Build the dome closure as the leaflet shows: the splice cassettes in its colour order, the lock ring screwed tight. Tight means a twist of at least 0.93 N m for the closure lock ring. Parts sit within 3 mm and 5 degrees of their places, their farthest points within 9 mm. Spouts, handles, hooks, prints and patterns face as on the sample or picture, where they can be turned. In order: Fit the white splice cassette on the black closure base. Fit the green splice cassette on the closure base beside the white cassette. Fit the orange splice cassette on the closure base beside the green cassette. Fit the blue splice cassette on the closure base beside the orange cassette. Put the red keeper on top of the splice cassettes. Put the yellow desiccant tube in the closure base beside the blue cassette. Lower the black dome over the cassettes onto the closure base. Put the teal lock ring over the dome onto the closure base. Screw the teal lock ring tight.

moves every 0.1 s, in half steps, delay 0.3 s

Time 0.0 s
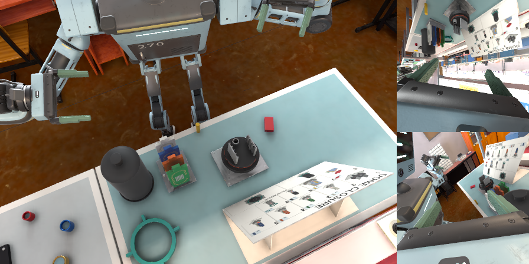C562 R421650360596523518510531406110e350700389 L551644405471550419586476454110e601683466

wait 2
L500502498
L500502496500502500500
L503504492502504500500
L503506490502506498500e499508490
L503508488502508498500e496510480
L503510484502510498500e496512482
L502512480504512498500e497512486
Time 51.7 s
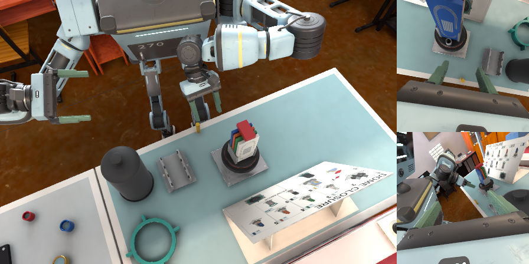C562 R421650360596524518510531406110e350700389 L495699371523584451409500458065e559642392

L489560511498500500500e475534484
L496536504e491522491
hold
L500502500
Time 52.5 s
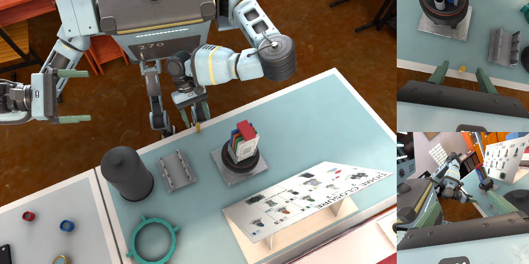C562 R421650360596523518510531406110e350700389 L490718376524582448409500458065e548648386

L496538500502500500500
L498534500
L500520500
L500508500
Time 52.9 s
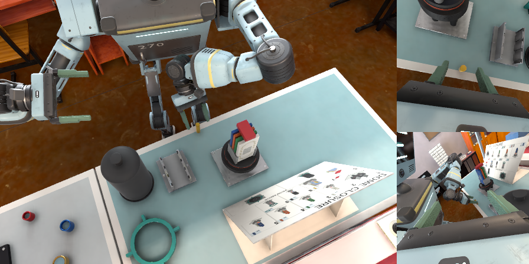C562 R421650360596523518510532406110e350700389 L490723376524582448409501458065e546652386

hold
hold
L500500500500500500460
L500500500500500500460
L500500500500500500460
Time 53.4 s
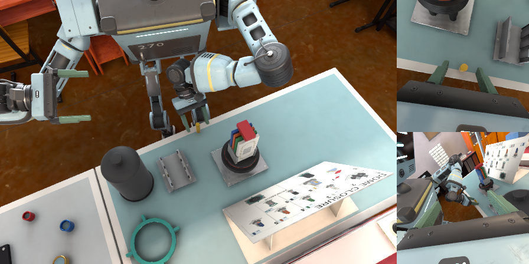C562 R421650360596523518510531406110e350700389 L490726376524582449409501458065e546654385

L500500500500500500460
L500500500500500500472
hold
hold
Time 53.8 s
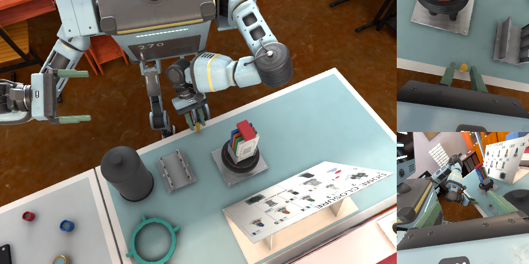C562 R421650360596523518510531406110e350700389 L490726376524582449409501458020e546654385

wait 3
L500496500
L500480500
L504462498
L517442493
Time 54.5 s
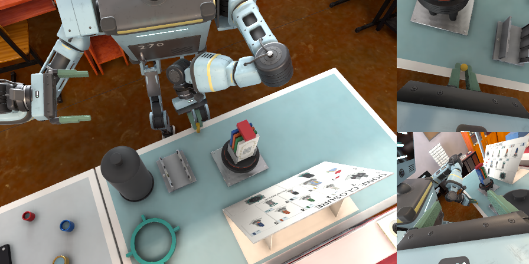C562 R421650360596523518510531406110e350700389 L490726376524582449409501458014e546654385

L533426485
L556426475
L573436466
L579442463
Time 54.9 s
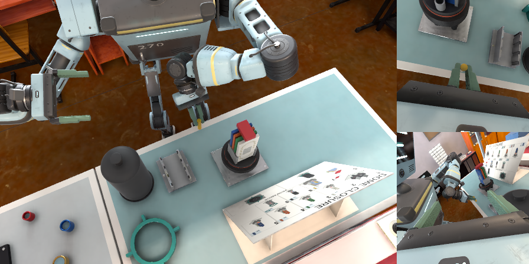C562 R421650360596523518510531406110e350700389 L493713374524582449409501458014e553646389

L580448461e581472565
L576462452e569484560
L569480448498500500500e554502549
L548502454e534508529
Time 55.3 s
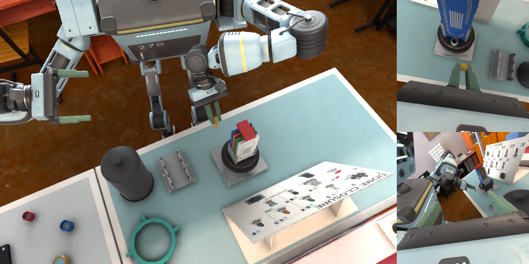C562 R421650360596523518510532406110e350700389 L510700366524582449409501458014e572638402

L527512466
L510510481
hold
hold
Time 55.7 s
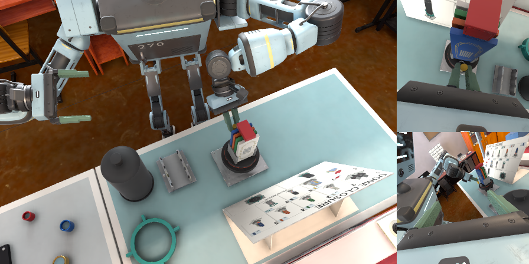C562 R421650360596523518510531406110e350700389 L521699356524582448409500458014e580639409

hold
L502510496
L505520490
L503524492
L500524498
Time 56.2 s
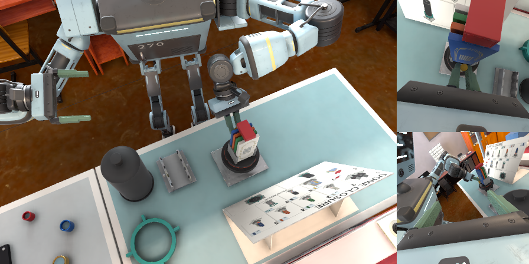C562 R421650360596523518510531406110e350700389 L522700355524582448409500458014e580640409

L500524500
L500522500
L500514500
hold
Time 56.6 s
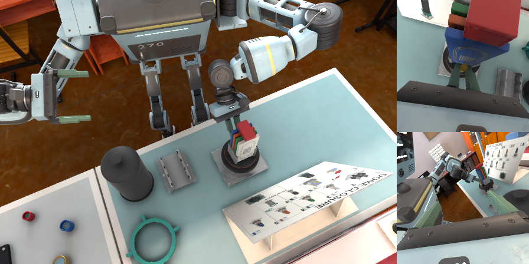C562 R421650360596523518510531406110e350700389 L522705354524582448409501458014e580643408

hold
L500500500
hold
hold
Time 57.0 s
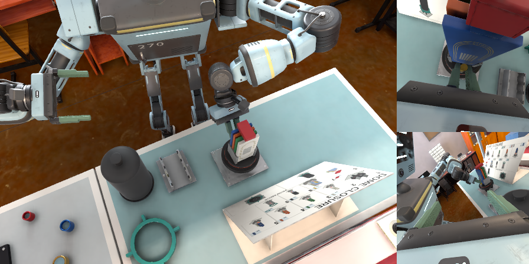C562 R421650360596523518510532406110e350700389 L522707354524582448409501458014e580644407

hold
R500500498492500501460 L500500500500500500540
R502500496482498502500 L500500500500500500540
R502500494476496504500 L500500500500500500540
R502500494473496506500 L500498502500500500540
R502500494469496507500 L495490512500500500532
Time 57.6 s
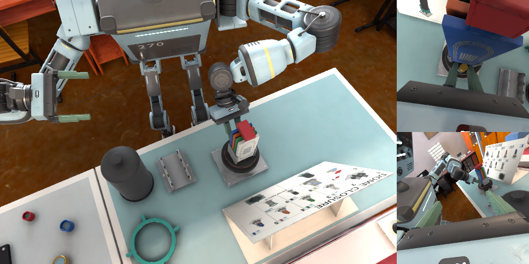C562 R421650359595526517510525404090e350699389 L522707354524582448409501458037e580644407

R503502492465496507500 L488478523
R505500492463494507500 L475460534
R505502492465492509500 L463444535502500500500
R503500492465492509500 L449436506508506503500
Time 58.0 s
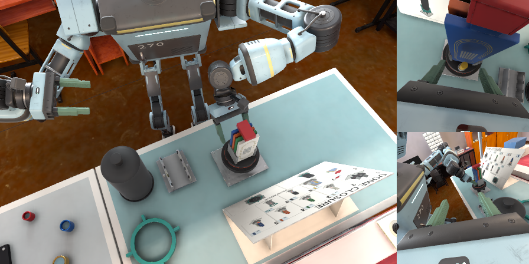C562 R422650358593534513513503401070e351697386 L521705357524582448409500458083e579642408

R501500490465492509500 L440440471512510503500
R503502490465492509500 L436442450514512503500
R503500490465490511500e486474495 L436444444514514503500e446468471
R503500492467488511500e484470497 L436444444512512505500
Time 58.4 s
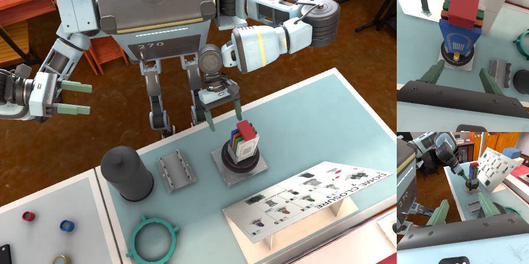C562 R423650356590543508520477405070e353693383 L510692358521585451408501462083e573635404

R501500492467488511500e495478494 L434442444510512505500
R503500492467488511500e488474497 L437444442510514505500
R503500492467488511500e486472499 L438446445512514505500
R501500492467486511500e497478494 L440446447510512505500
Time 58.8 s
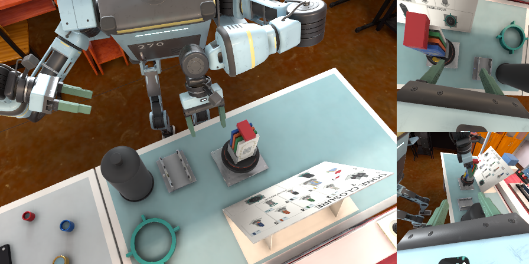C562 R423650354585552504531455416070e351688381 L496679346514590458404502471083e560629397

R503500492469486511500e494476496 L446452453508510503500
R503500490471486514500e486470499 L459464462506508502500
R501500492469484513500e494474496 L474474476504506502500
R503500492469482513500e501478492 L489488489
